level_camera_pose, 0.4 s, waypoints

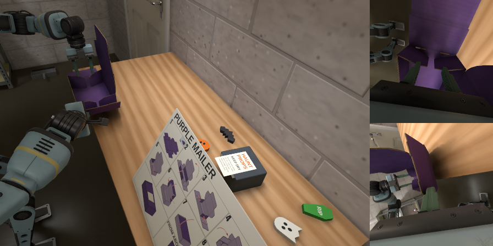R -329 577 656, -14 54 83, 22 83 -50, 0. L -435 594 980, 8 98 -16, 88 0 47, 53. Base. Camera 677, 4 67 74, 100 -6 0
R418644414486554583522583450000 L391649495508598484588500547053 B500500500

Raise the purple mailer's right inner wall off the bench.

R417642416486554583522583450000 L391651495507598484588502547054
